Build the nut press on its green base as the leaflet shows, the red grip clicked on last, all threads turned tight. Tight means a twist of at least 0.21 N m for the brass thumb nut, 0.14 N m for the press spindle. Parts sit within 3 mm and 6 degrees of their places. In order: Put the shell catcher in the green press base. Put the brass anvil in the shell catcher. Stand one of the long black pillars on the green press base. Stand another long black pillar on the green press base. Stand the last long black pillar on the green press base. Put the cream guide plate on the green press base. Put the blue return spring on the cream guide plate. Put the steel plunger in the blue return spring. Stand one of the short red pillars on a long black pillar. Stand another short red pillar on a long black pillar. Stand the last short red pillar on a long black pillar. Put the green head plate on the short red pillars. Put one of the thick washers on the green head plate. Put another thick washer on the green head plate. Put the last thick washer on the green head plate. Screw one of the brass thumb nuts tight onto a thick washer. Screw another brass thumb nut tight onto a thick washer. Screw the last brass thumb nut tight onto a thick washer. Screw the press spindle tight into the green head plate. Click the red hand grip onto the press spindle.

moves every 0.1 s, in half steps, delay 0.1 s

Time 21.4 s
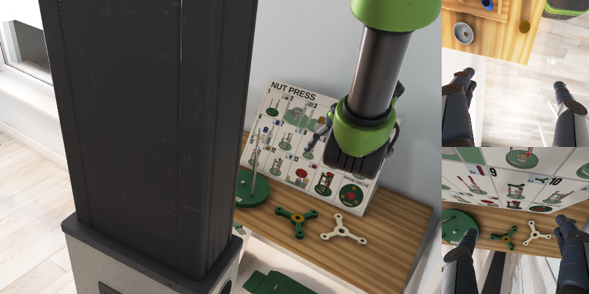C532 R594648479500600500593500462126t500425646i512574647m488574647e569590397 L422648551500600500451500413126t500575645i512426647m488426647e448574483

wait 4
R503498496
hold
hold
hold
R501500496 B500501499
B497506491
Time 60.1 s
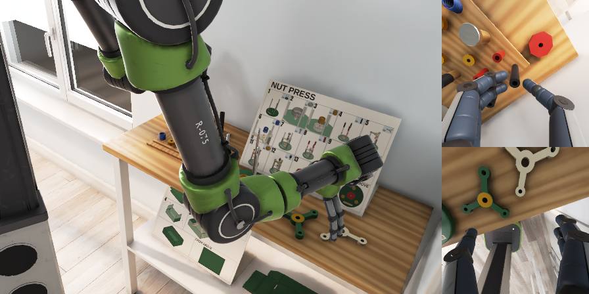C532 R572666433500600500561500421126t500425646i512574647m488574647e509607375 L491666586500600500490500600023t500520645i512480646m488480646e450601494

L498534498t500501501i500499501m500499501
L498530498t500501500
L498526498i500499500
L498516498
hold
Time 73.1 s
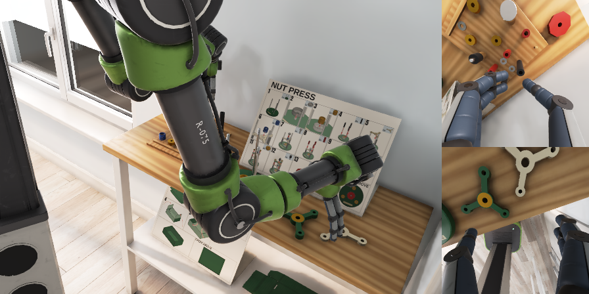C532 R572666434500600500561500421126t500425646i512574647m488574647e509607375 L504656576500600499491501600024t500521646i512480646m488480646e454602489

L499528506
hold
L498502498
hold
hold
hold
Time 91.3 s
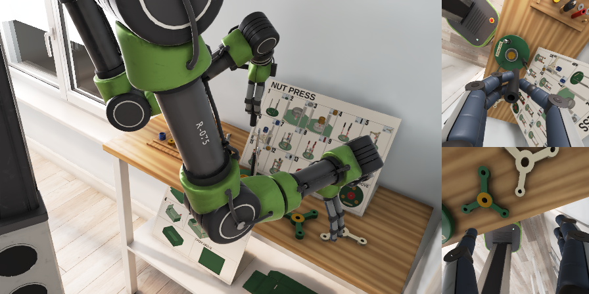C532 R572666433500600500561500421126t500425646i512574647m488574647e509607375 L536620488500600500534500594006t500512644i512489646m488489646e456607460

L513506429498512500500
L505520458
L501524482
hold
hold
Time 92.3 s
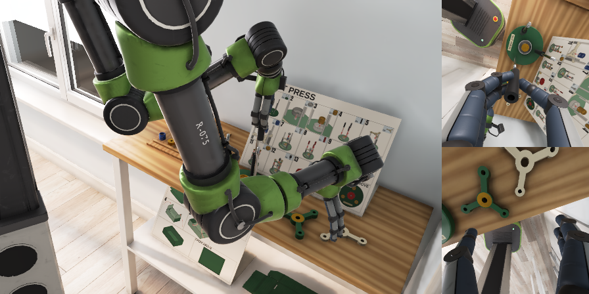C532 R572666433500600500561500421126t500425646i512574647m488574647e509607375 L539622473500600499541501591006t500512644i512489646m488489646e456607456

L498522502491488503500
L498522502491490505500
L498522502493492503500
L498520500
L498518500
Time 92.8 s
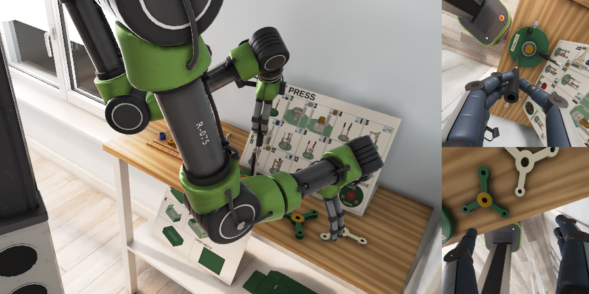C532 R572666433500600500561500421126t500425646i512574647m488574647e509607375 L539627474497600494534507594006t500512644i512489646m488489646e456607457

hold
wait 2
L498500500
hold
hold
L496522499t500487495i500513495m500513495
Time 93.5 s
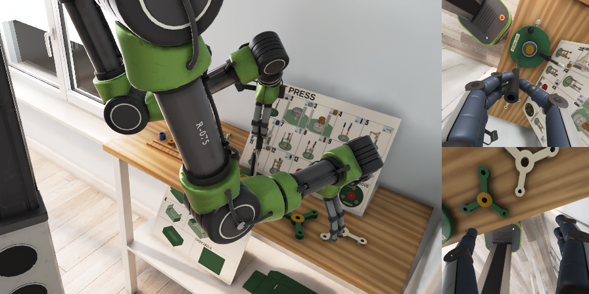C532 R572666433500600500561500421126t500425646i512574647m488574647e509607375 L539629474497600494534507594006t500512644i512489646m488489646e456607457

L496544499
L496570499
L498580500498498498500
L498576500495498491500
L496566501493498481500
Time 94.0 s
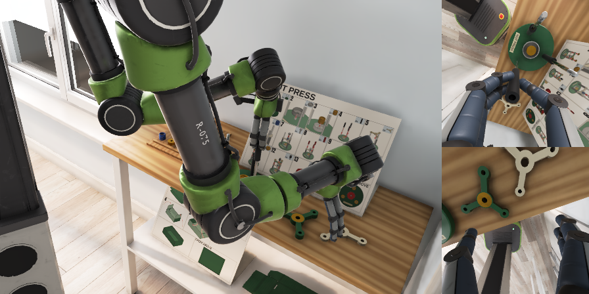C532 R572666433500600500561500421126t500425646i512574647m488574647e509607375 L539641474498600493533507594006t500513644i512490646m488490646e451609457

L494550501490498474500
L492542501489500470500
L494534501490500468500
L494534501490500468500
L496536501490498468500
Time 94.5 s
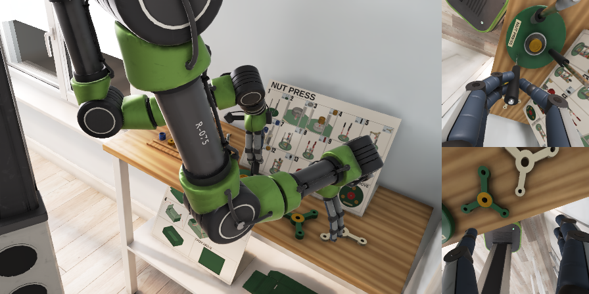C532 R572666433500600500561500421126t500425646i512574647m488574647e509607375 L539650474516598487534507594006t500512644i512489646m488490647e441611457

L496540501489498470500
L496552499490498474500
L498566500493498481500t500489495i500511495m500511494
L498578500496500487500t500492497i500510496m500510495
L500580500t500491497
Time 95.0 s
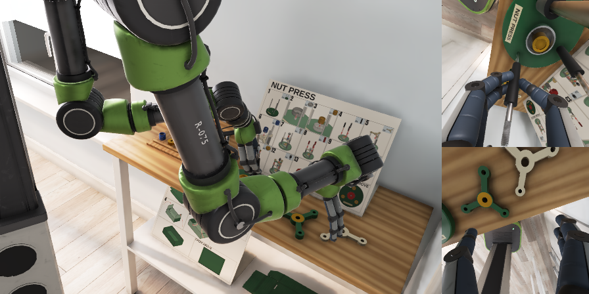C532 R572666433500600500561500421126t500425646i512574647m488574647e509607375 L539660474533592481534507594006t500512644i512489646m488489647e429611456

L498568500t500490496m500511494
L498550498i500511496
L498528498t500489496m500512494
hold
Lt500488495i500512495m500513494
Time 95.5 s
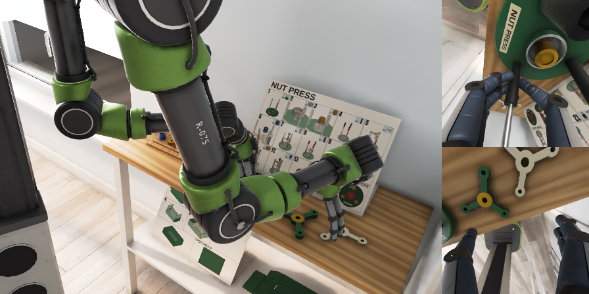C532 R572666433500600500561500421126t500425646i512574647m488574647e509607375 L539672474534592480535507594006t500512644i512489646m488489647e428611456

Lt500487495i500513495
Lm500514493
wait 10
R504500501500506500500t500508500i500492500m500492500 Lt500493498i500507498m500507497
R510500502500512500500t500512500i500488500m500488500 L500500500t500499500i500501500m500501500
R517502505500522500500t500511500i500489500m500489500 Lt500502500i500498500m500498500
R523504508500528500500t500510499i500490499m500490499 L500496500t500503500i500497500m500497500
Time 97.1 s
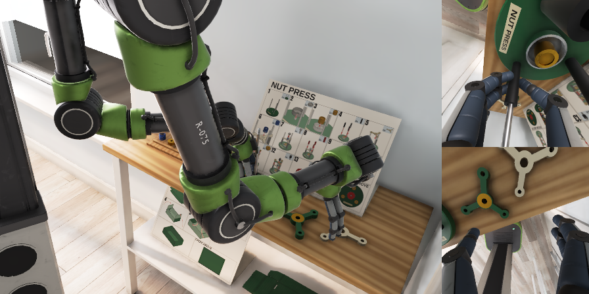C532 R573666434500600500558500418113t500434646i512564647m488564647e509607375 L539672474535592480535507594008t500513645i512489646m488488647e428611456

R527504509500534500500t500511500i500489500m500489500 L498480500t500504499i500496500m500497499
R529504509500534500500t500511500i500489500m500489500 L498456500t500505500i500494500m500494499
R529504509500536498500t500512500i500488500m500488500 L498424500i500494500
R529504509500536498500t500511498i500489497m500489497 L498402500i500496500m500496500
R529502509500536498500t500511494i500489493m500489493 L498386498t500501501
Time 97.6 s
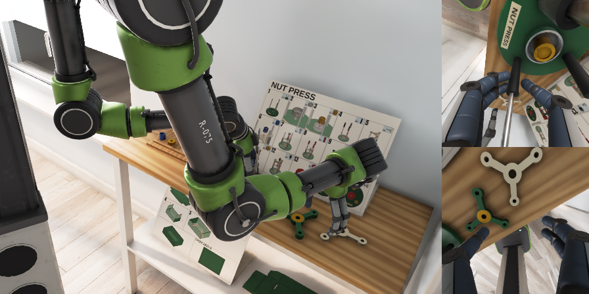C532 R579667435499600500540500408085t500448646i512550647m488550647e511606376 L539666474535592480535507594019t500518645i512483646m488483646e427611456

R531502510500534500500t500512488i500488487m500488487 L498380498
R531504510500534500500t500512487i500490489m500490489 L498380500
R529504509500534500500t500507499i500495500m500495500 L494382501502498502500
R529504509500536498500t500501497i500499497m500499497 L476396512503494505500
R529504509500536498500t500503499i500498499m500498499 L449414523505488509500t500501500
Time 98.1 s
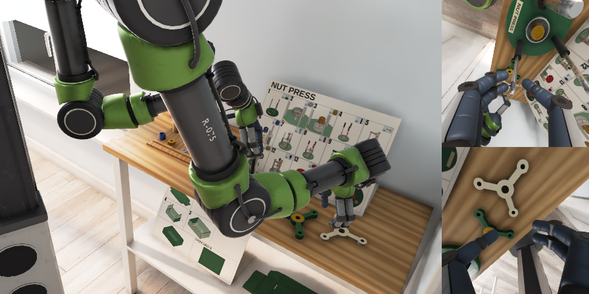C532 R585668437499600500515500401050t500466634i512533635m488533635e513605377 L539643474535592481534506594021t500520646i512481646m488481646e430611456

R529504509500536498500t500513493i500491495m500491495 L418444540508482514500
R529504509500534498500t500500496i500500496m500500496 L395474552511476520500
R527504511500534500500t500501499i500499499m500499499 L382504560510472522500
R527506511500536500500t500495499i500503498m500503498 L381526566510468524500
R528508511500536498500i500501499m500501499 L386548567510468526500
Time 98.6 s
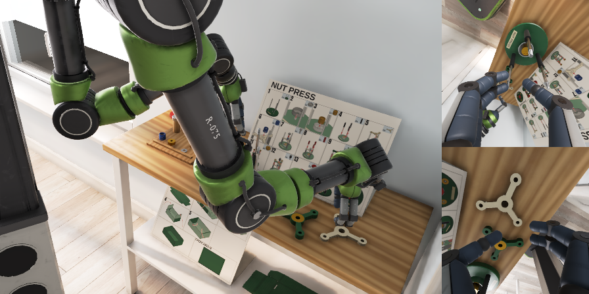C532 R591669439500600500490500400043t500470631i512530632m488530632e516604379 L523632482528596490521504598022t500520646i512481646m488481646e426611455

R531510510500536498500 L395564567507468528500
R531516510500534498500 L403578564505468527500
R529522507500534500500 L412588563503468527500
R527534507500532500500 L425590558504472523500
R521544506500528498500 L440584550502476521500
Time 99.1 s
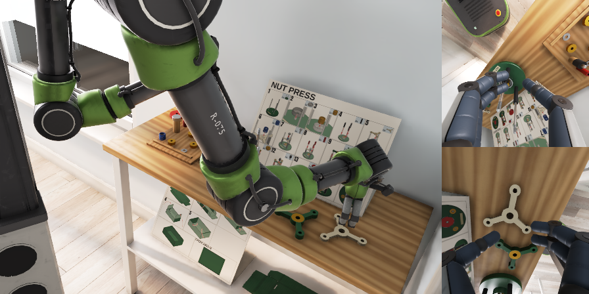C532 R599673442500600500463500407045t500468630i512531631m488531631e520602382 L500647498509600499496502600022t500521646i512481646m488481646e416610451

R513548504500518498500 L457566537501482514500
R506542501 L471546525500486510500
R502526500
R498512498 L493510505
hold
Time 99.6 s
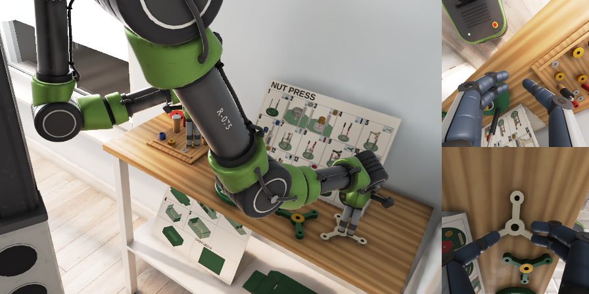C532 R601681443500600500454500411045t500468630i512531631m488531631e522600384 L492658504500600499485501599022t500521646i512481646m488481646e417611450

hold
hold
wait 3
R498498502
hold
hold
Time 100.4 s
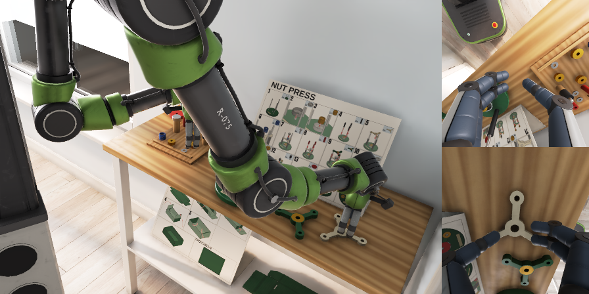C532 R601681443500600500454500411045t500468630i512531631m488531631e522600384 L492658504500600500485500599022t500521646i512481646m488481646e417611450

hold
R498512500
R498526500
R498542500
R498548500
R498544500
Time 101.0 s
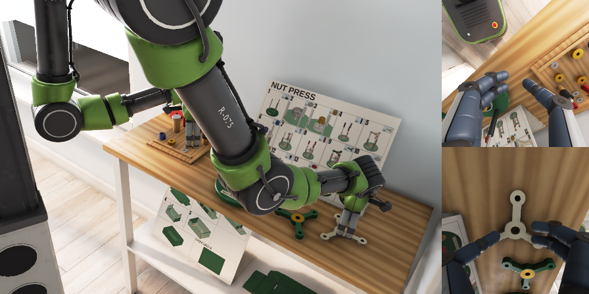C532 R601685443500600500454500411045t500468630i512531631m488531631e524599385 L492658504500600500485500599022t500521646i512481646m488481646e417611450

R498532500
R498518500
Rt500499500
hold
Rt500498501
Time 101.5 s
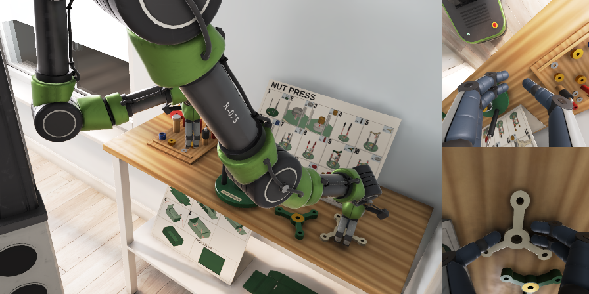C532 R601691444501600500454501411044t500469629i512531630m488531630e527597387 L492658504500600500485500599022t500521646i512481646m488481646e417610450

hold
hold
Rt500504501i500495500m500495500
hold
hold
Rt500504501i500495500m500501500
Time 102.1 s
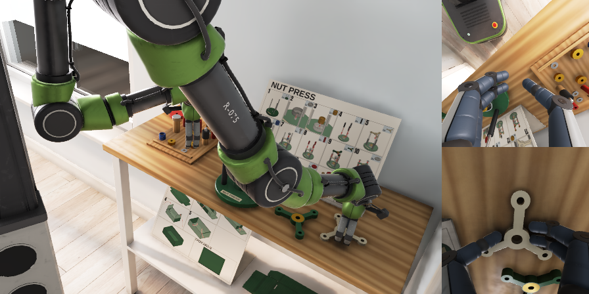C532 R601691444501600501454501411039t500471629i512527630m488528630e527597387 L492659504500600500485500599022t500521646i512481646m488481646e417611450

Rt500504501i500495500
hold
Rt500504500i500495500
Rt500504500i500495500
Rt500499500
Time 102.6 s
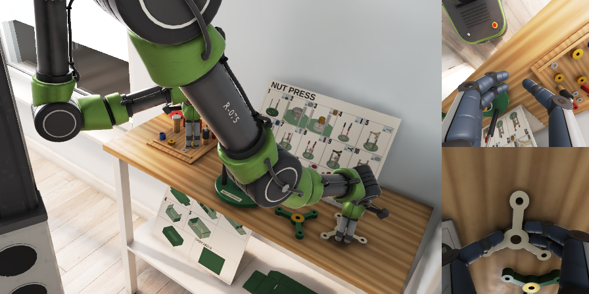C532 R602691444501600501454501411033t500475629i512521630m488529630e527597387 L492658504500600500485500599022t500521646i512481646m488481646e417611450

Rt500498501i500495500
Rt500503500i500498500m500498500
Rt500511496i500494497m500492498
R495506495t500519490i500489494m500486495
Rt500519489i500487492m500486494
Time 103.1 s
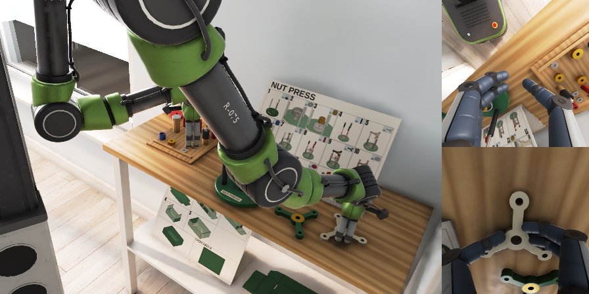C532 R601691444501600501454501411026t500478627i512517630m488527629e527597387 L492658504500600500485500599022t500521646i512481646m488481646e417611450

R495498495t500517491i500486493m500485495
R494490497t500514494i500485493
R492470499500498502500i500486493m500484494
R489448502500494500500
R478426512500486500500i500490495m500484493
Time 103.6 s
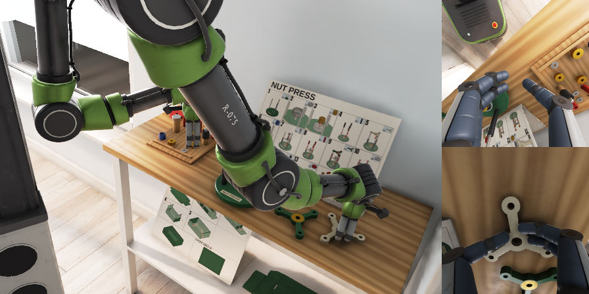C532 R601689443500600500454500411019t500482626i512512628m488525630e525598386 L492658504500600500485500599022t500521646i512481646m488481646e417611450

R461408526500474498500t500511495i500495498m500487495
R442402538502462500500i500496500m500488495
R433406545502456500500t500513493i500496499m500486494
R429416546502452500500t500515491i500494498m500484493
R427426546502452500500t500516489i500492496m500483491
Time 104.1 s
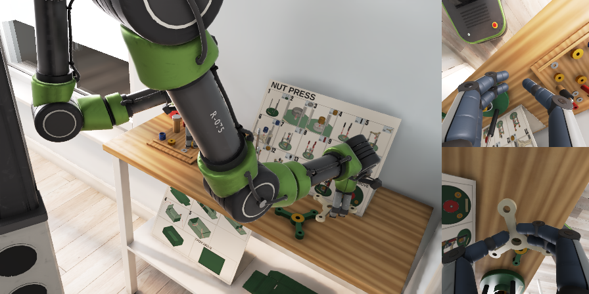C532 R591671450501600501474501403018t500482628i512510628m488525630e517603383 L492658504500600500485500599022t500521646i512481646m488481646e417611450

R428432548502452500500
R426436548504452501500t500517489i500491496m500481491
R426436548504452501500
R426438548504452503500
R429438546502452502500
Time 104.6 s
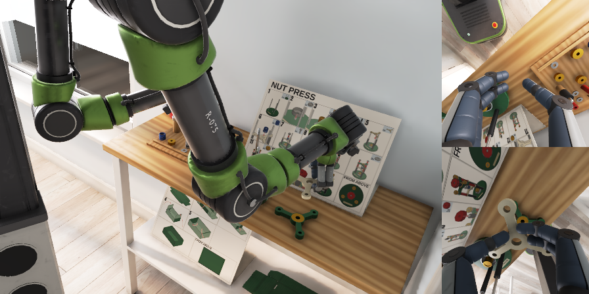C532 R575656461500600503512503401018t500483628i512510628m488525630e512604384 L492658504500600500485500599022t500521646i512481646m488481646e417611450

R428440548502452502500
R429440546502452502500
R429442546504450503500
R429442546504450503500
R429442546504452503500
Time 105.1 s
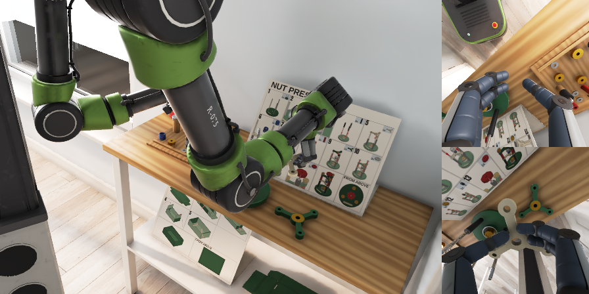C532 R561645471498600505546505411018t500483628i512510629m488525630e512603390 L492659504500600500485500599022t500521646i512481646m488481646e417611450

R427444546502452502500
R427446546502452502500
R427448546502452502500t500513493i500490495m500488496
R429454544502452502500t500506500i500491497m500495501
R431460543502454502500t500492510i500502505m500505508
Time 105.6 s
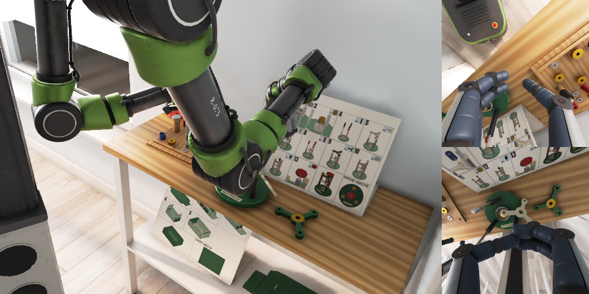C532 R547635480496600505570506429000t500497620i512503625m488507623e512600396 L492658504500600500485500599022t500521646i512481646m488481646e417611450

R452474530502468502500t500495509i500502505m500502507
Rt500497507m500500505
R491496503500494500500t500501503i500500501m500497502
Rt500502501m500495500
Rt500504497i500496498m500497498
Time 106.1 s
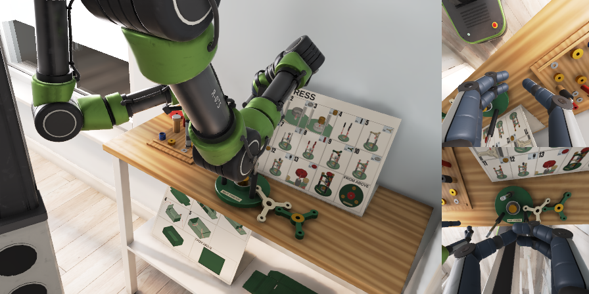C532 R540631485494600504582507443000t500494629i512505631m488508631e512597402 L492659505500600500485500599022t500521646i512481646m488481646e417611450

Rt500511492i500491495m500492495 Lt500502500i500498500m500498500
R503502484500504500500t500516487i500487491m500488492 L501498496500504500500t500510500i500490500m500489500
R506510467500508500500t500511492i500491494m500492495 L505496493500510502500t500512500i500488500m500487500
R513520437500514500500t500503498i500496498m500497499 L513494486501518506500
R520530410498520498500t500498501i500500501m500501501 L522492480501528508500
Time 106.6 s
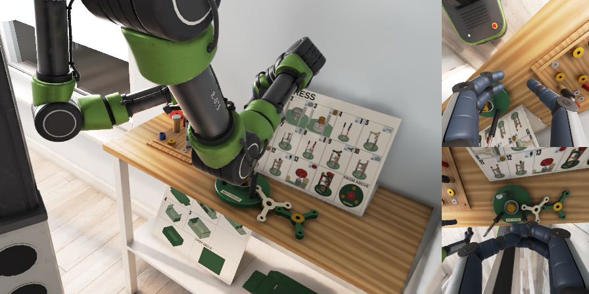C532 R540632482494600504580507441000t500499625i512502629m488503628e511598401 L492658504500600499488501599041t500530646i512472646m488472647e417611450

R526534391498524498500t500496502i500502501m500503502 L529490473502536511500
R530540377498528498500 L536490470502542511500
R531542373498530498500t500499501 L542488467502544513500
R531542371496530497500 L549488466502544513500
R529542371496530497500 L557488463504544513500
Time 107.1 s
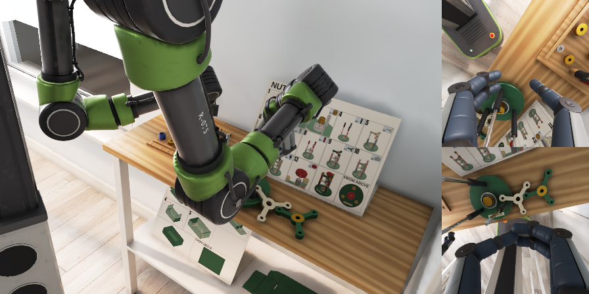C532 R546639459496600505568506427000t500495627i512503630m488506630e505606384 L499657499492600502514499599047t500533646i512469646m488468646e419611452

R529542369496530497500m500499500 L564488463504544513500
R529544369496530497500 L571490458505544515500
R531542371496530499500 L577490453505544515500
R531542371496530499500 L589492445505544515500
R531542371496530499500 L599494436505542515500
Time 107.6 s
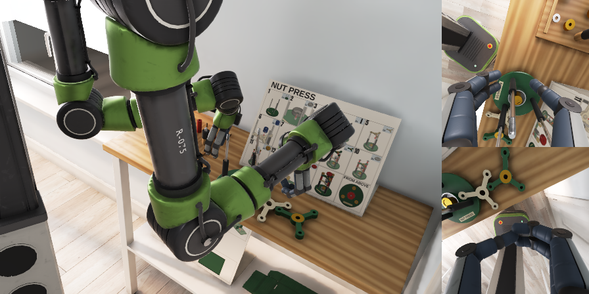C532 R553648433498600503551504414000t500496628i512504630m488505630e495611368 L513655491483598509544499590047t500533646i512469646m488468646e429611456

R529544371496530497500 L604500427505542515500
R529544373496530497500 L605506421505540515500
R527540381496528497500 L602518417505538515500
R526536391496526499500 L598528416505538515500
R519528414496520499500 L591544421503540515500
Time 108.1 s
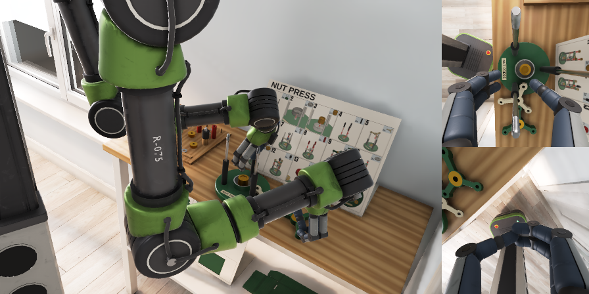C532 R560657407499600502532502405000t500496628i512504630m488505630e485611361 L535656476475595520568503573047t500533646i512469646m488468646e448609455

R513520437496514499500 L586558430502542513500
R506510465498508498500 L570564448503540509500
R501504482 L555564465501536506500
L536552482502530502500
L521538494500522500500
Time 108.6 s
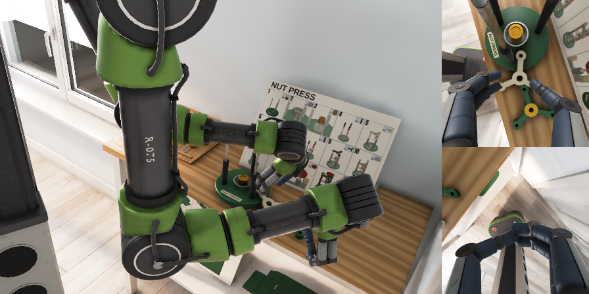C532 R563661396500600501524501403000t500496628i512504630m488505630e483611360 L551668464474592530585508552047t500533646i512469646m488468646e464604451

L510522500
hold
hold
hold
hold
hold
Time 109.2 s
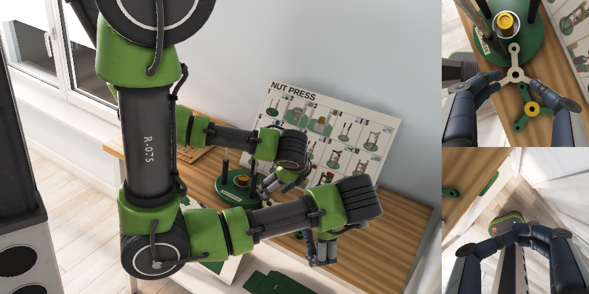C532 R562661396500600501524500403000t500496628i512504630m488505630e482611360 L553672464476592531589508545047t500533646i512469646m488468646e467603450

hold
L498498502
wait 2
Ri500499500 L495512505
L492524511500500502500
L487536514
L487538516
L487538514
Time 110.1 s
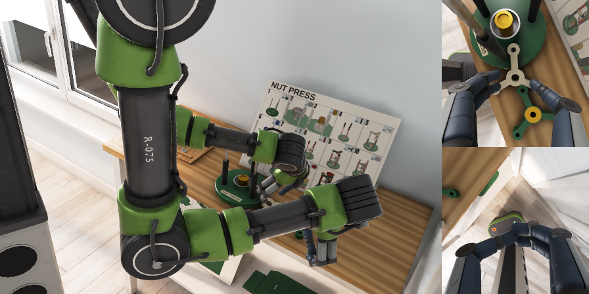C532 R562661396500600501524500403000t500496628i512503630m488505630e482611360 L552676465475592531589509545047t500533646i512469646m488468646e467603451

L487536514
L490530510
L490526508
L493516505
hold
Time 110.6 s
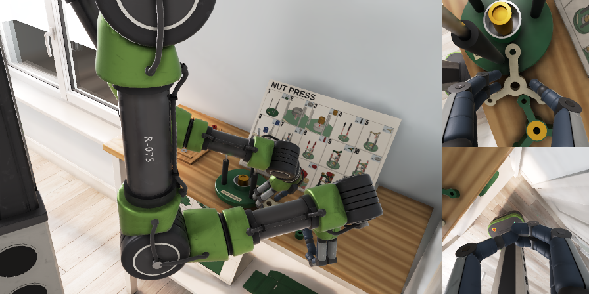C532 R562661396500600501524500403000t500496628i512503630m488505630e482611360 L550683468475592531589509545047t500533646i512469646m488468646e467603451

hold
hold
Lt500495500i500504500m500504500
Lm500505500
Lt500495500
Lt500495500i500504500m500505500
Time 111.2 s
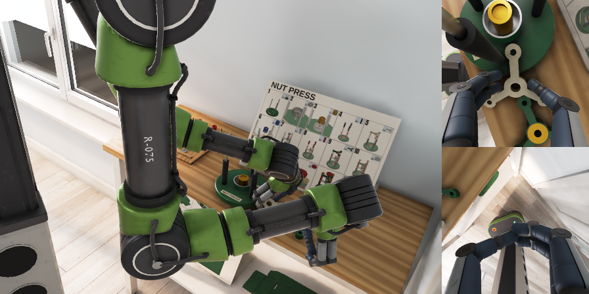C532 R562661396500600501524500403000t500496628i512503630m488505630e482611360 L550683468475592531589509545041t500529646i512471646m488471647e467603451

Lt500495500i500504500m500505500
Lt500499500i500504500m500505500
L498500502i500504500m500501500
Li500504501m500499500
Li500504501m500499500
Li500505500
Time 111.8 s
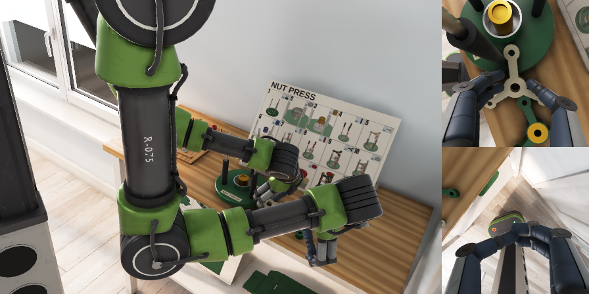C532 R562661396500600501524500403000t500496628i512503630m488505630e482611360 L550683468475592531589509545036t500527646i512474647m488474647e467603451

Li500506500
hold
Li500506500
Li500507500
hold
Li500507499
Li500508499
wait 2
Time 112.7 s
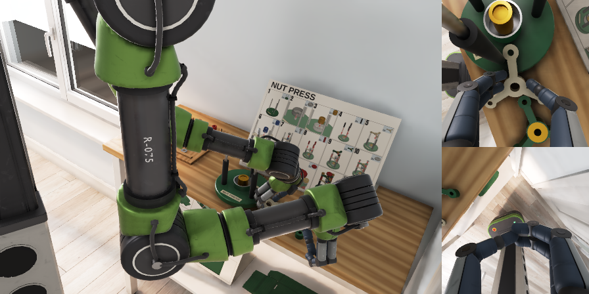C532 R562661396500600501524501403000t500496628i512503630m488505630e482611360 L550683468475592531589509545034t500527646i512478647m488474647e467603451

Li500506500
Lt500489497i500508498m500509498
Lt500477492i500516494m500517495
L495500503t500469486i500522490m500523492
L496486501t500471487
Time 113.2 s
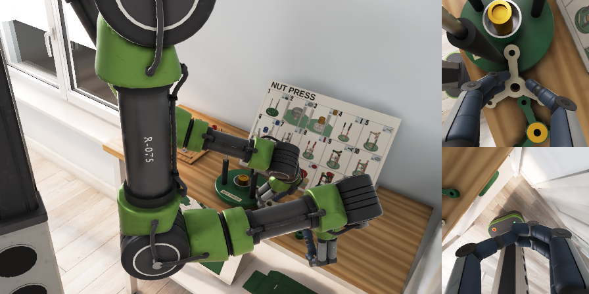C532 R562661396500600501524500403000t500496628i512503630m488505630e482611360 L550683468475592531589509545028t500525645i512484647m488476646e467603451

L496472501i500522490m500524491
L498458500t500482492i500511496m500527489
L498456500t500486494i500512495m500515495
L500464500t500492497i500502500m500512496
Lt500497501i500504500m500501502
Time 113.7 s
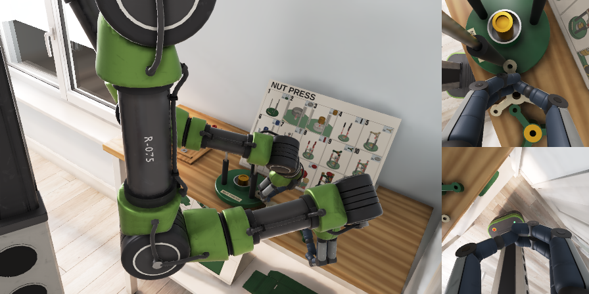C532 R562661396500600500524500403000t500496628i512503630m488505630e482611360 L550678468475592531589509545000t500504638i512499641m488495640e465604452

Lt500494498i500507498m500503500
Lt500507507i500496505m500494506
Lt500506506i500497504m500496505
Lt500505505m500497504
Lt500499501m500503501
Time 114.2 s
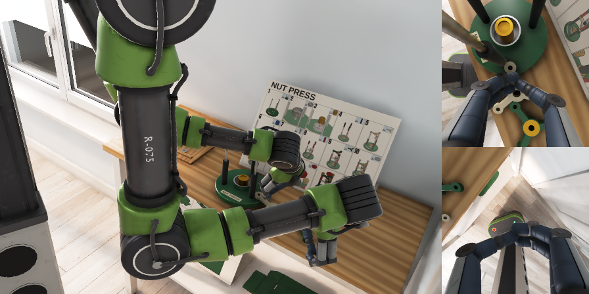C532 R562661396500600500524500403000t500496628i512503630m488505630e482611360 L550676468475592531589509545000t500509644i512496645m488492646e464604452

L498498498t500506500i500489500m500494500
L503496494496496497500t500515500i500481500m500485500
L508494489493490495500t500523500i500476500m500476500
L515490484487484492500i500480500
L516490480486482489500i500487500
